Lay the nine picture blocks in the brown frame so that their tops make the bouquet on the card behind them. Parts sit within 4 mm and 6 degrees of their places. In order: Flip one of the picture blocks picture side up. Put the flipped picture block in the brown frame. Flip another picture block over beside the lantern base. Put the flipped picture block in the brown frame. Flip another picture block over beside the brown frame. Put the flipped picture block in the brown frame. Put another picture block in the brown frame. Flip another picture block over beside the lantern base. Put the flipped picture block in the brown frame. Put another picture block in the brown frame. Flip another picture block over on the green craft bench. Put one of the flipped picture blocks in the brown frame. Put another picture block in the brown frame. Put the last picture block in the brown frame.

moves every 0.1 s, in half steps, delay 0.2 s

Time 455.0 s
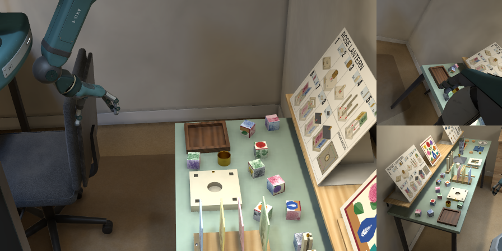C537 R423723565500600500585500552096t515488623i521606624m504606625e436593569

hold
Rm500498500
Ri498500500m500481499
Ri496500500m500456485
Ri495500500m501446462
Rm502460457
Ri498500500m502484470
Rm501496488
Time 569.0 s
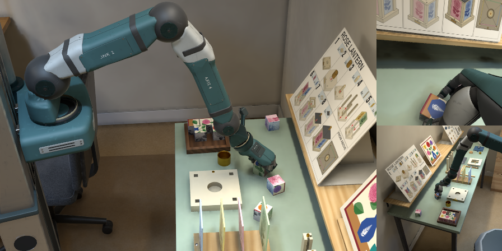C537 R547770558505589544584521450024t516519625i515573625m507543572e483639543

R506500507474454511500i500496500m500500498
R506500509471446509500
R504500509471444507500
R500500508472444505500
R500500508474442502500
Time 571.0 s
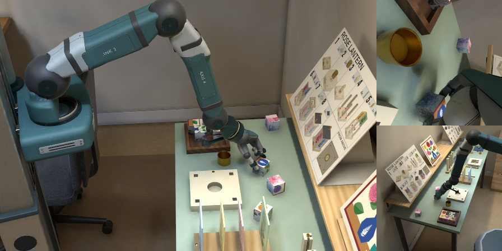C537 R546771561549574455548520585023t515520624i515572625m507543568e482640553

R500500498500500500500
hold
R500500500
Rt500502500i500498500
Rt501500500i500500501
Rt500498500i500502500
Rt500496500i500504500
Rt499492500i500509499m500500502
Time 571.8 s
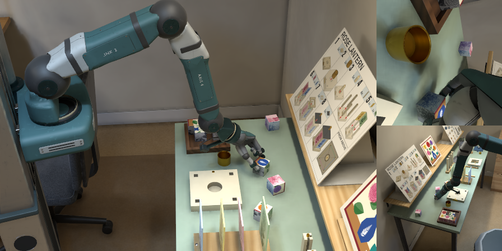C537 R546771561554571455546521587024t516519624i515573626m507543568e482641553

Rm500500504
Rt500496500i500504500m500500504
Rm500500503
R500492500
R500476500m500500501
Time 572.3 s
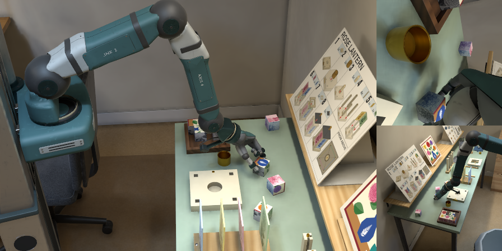C537 R546771561554571455546521586036t515512624i515582625m507543572e482641553

R500464500508508500500
R501462498523524503500
R505470497538540505500
R507482494549550507500
R507490494555554507500
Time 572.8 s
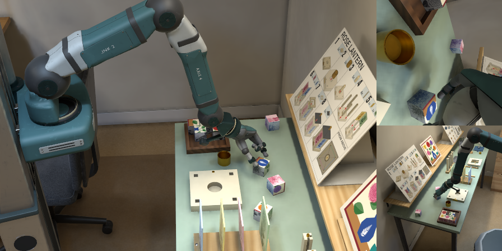C537 R546765561550575456553514584036t515511624i515582626m507543574e480636552

R505494495557556507500
R504496493557556507500
R504498491557556507500
R502500491557554505500
R502500489559554504500
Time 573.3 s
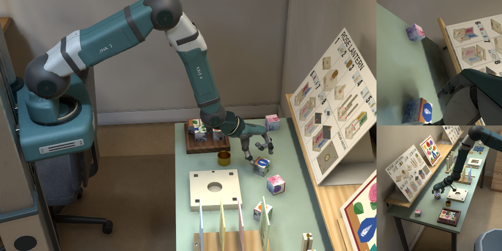C537 R547763560527594481587484547036t515511624i515582626m507543574e480633548

R500502490559554504500
R500502490560554502500
R500504490560554502500
R500506490560552502500
R498512490556548503500
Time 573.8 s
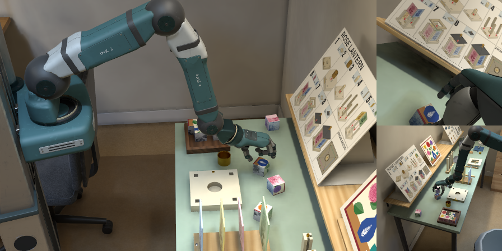C537 R547763559524595522597479486036t515511624i515582626m507543574e481636545

R496520493550542502500
R497526497535528502500
R500526498516514500500
R501520498
hold
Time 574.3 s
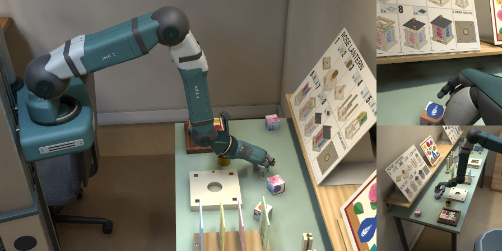C537 R547766559537577552583499444036t515511624i515582626m507543574e484642543

hold
hold
Rt500505500i500495500
hold
Rt500505500i500495500
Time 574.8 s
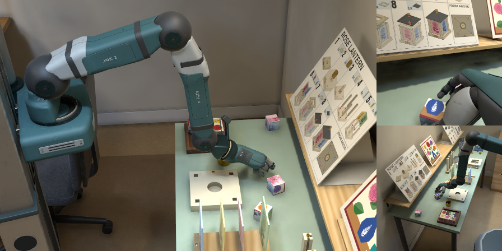C537 R547769558538576553582500442036t515511624i515582626m507543574e485645543

Rt500504500i500494500
Rt500504500i500494500
Rt500504500i501493500
Rt499504500i500493500
Rt500501500i500497499
